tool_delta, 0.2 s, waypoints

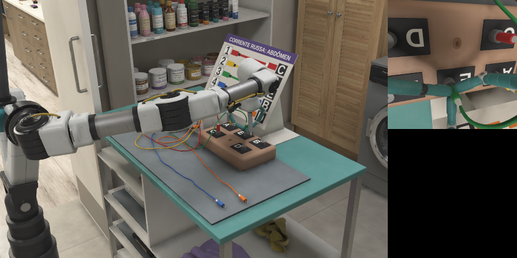R 164 762 1485, -2 95 31, -4 -31 95, 7, tips 0 -7 162, 10 4 167, -11 5 167. Base. Camera 832, -2 44 90, 100 4 0

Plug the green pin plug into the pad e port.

R500498504500500500515t500489506i505505500m495504501
